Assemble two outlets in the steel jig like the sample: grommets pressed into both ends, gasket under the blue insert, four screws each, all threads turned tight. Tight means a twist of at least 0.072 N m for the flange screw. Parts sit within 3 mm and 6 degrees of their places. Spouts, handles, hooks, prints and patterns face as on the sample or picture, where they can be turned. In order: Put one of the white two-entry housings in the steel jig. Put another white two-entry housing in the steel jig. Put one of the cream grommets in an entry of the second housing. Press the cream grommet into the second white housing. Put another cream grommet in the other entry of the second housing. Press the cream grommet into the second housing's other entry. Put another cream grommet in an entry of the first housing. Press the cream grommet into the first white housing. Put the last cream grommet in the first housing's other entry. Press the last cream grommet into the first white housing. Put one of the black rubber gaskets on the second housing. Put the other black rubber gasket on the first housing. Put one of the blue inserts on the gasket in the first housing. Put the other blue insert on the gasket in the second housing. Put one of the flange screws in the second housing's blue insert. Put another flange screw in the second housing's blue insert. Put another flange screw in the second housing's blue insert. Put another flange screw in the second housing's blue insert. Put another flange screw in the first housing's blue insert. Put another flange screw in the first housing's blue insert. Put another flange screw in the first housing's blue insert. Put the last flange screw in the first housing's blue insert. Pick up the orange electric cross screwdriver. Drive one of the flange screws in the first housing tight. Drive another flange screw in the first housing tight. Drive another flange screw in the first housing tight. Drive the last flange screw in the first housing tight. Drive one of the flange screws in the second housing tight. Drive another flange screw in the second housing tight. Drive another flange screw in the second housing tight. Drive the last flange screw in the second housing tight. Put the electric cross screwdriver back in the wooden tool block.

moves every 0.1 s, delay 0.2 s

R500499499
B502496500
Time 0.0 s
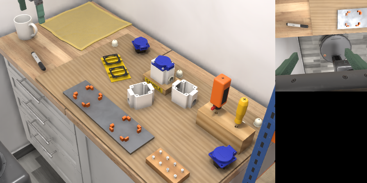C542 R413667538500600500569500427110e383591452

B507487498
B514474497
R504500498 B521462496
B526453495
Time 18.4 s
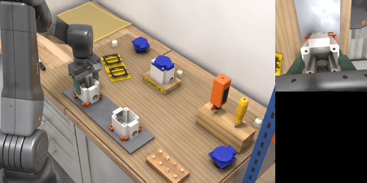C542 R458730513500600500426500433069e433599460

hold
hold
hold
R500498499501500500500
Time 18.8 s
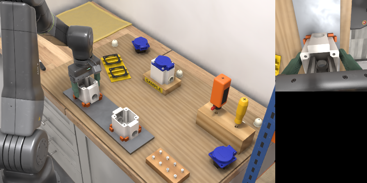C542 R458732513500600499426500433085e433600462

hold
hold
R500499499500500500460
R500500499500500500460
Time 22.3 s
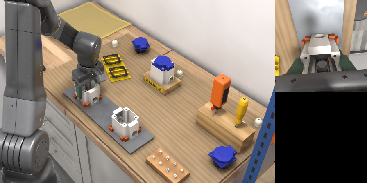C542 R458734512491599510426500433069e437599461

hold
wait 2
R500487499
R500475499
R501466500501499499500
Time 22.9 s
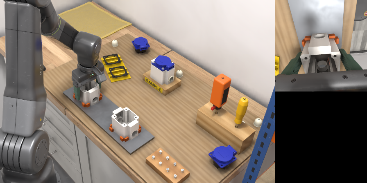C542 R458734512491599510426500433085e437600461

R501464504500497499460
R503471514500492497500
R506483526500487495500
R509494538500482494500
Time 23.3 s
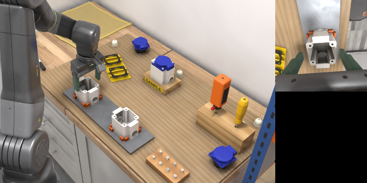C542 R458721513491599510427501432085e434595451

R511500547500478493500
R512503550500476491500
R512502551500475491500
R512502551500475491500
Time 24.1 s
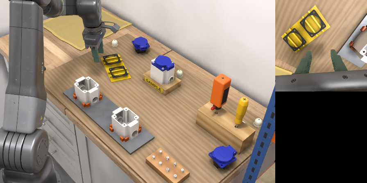C542 R467718550508599508482509402045e435607475

R512501551501475491500
R511501551501475491500
R511501551501475491500
R511501551500475492500
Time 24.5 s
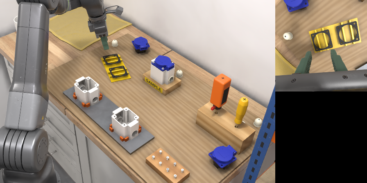C542 R472719573517598512521508402045e436618489

R511502548500476492500
R509508540501480493500
R506514530501485494500
R504519518501491497500
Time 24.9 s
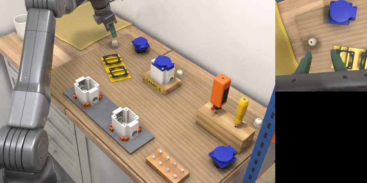C542 R477720595523595519555503417045e437633501

R501521507501496499500
R501513500
hold
R500499498
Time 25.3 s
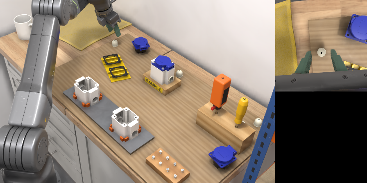C542 R479727604525594523567500426045e438643507

hold
hold
hold
R499498499
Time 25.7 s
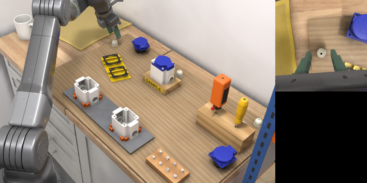C542 R479730604525594523567500426045e438643508

hold
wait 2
R500509498
R499519498
R499524498
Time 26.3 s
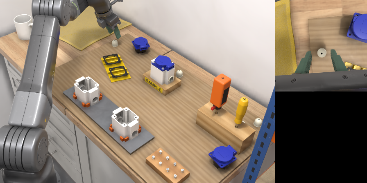C542 R479729604525594523567501426045e438643508

R499521498
R500513499500500499500
hold
R500500499500500500500
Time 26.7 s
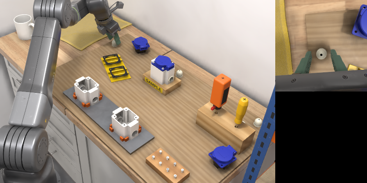C542 R478739604525594523567501426045e438646510

hold
R500499498500500500478
hold
R500498499
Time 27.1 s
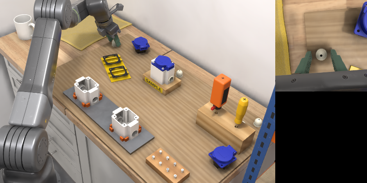C542 R478740604525594523567500426045e438648510

hold
hold
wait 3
R500488498
R500476494500501502500
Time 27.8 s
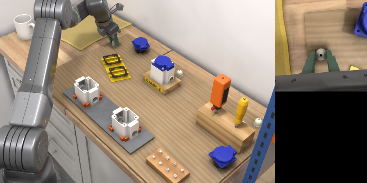C542 R479740604526594523567500426024e438648510

R500468482499505507500
R501469469497510513500
R502479457496513518500
R502491451495515521500
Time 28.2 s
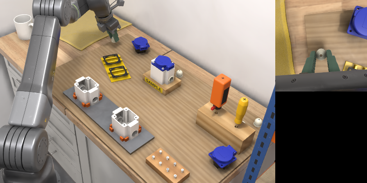C542 R479732601522595522565502424024e439642507

R502497448495516523500
R501498448495517523500
R501498448495517523500
R501498449495516523500
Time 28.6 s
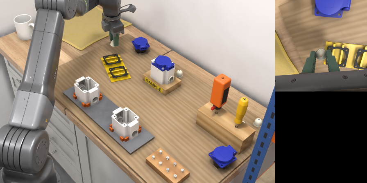C542 R479727582498599514545513412024e446630497

R502497449494516523500
R502497449494516523500
R502496450495516523500
R502496450495517523500
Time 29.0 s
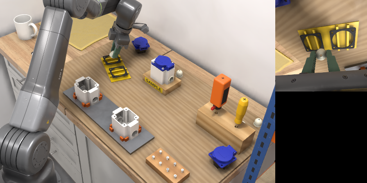C542 R480726561468594511517517403024e455622487

R503496450495517523500
R503499451495516523500
R503509456495514521500
R503521464496512517500
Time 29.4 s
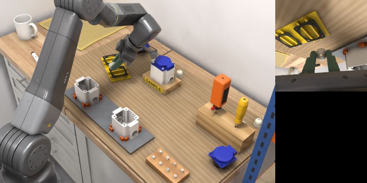C542 R481725543445582515491512401024e465618477

R502526478498507510500
R500524490499503504500
R499514497
hold
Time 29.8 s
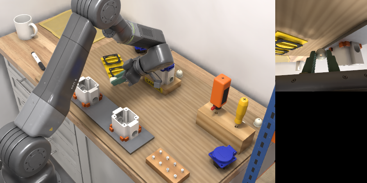C542 R482730526428566523470501405024e477622474

hold
hold
hold
hold
R499500500
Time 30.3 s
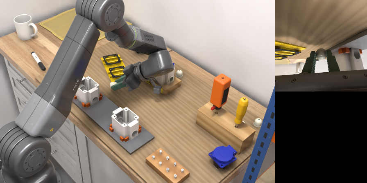C542 R482736525427565524469500405024e478624475

hold
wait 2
R500505499
R501511499
R504512499
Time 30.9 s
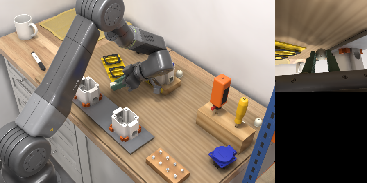C542 R482736525428565524469500405024e478624475

R505508498
R504504498500500501497
R501502498500500501510
hold
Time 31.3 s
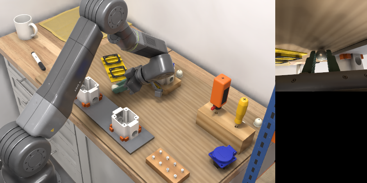C542 R484740525427565524469500405025e481627477

hold
hold
R499500499
hold
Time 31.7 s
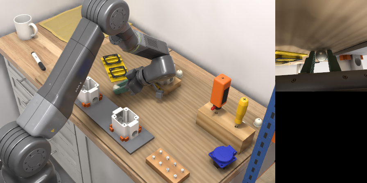C542 R484740525427564524469500405035e482628477

R499499499499500499500
R498499500498500494500
R497499500497500489500
R495499500495500483500
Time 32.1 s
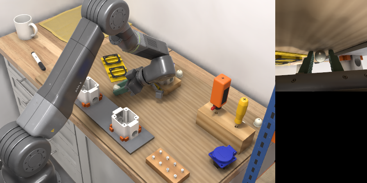C542 R484741525427564523469500405035e481628477

R495498501493500478500
R495499501492500476500
R495500501492500476500
R495500500492499476500
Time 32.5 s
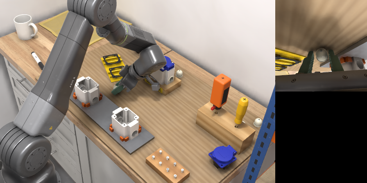C542 R483741525440578519469500405035e471620476

R496500500493499477500
R497500501495500481500
R498499501496500486500
R499499500498500492500
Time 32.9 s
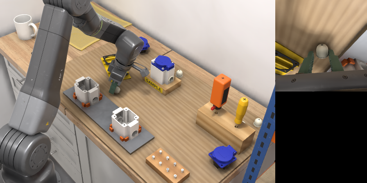C542 R481741526471595509470499405035e456613476

hold
hold
R500499498
hold
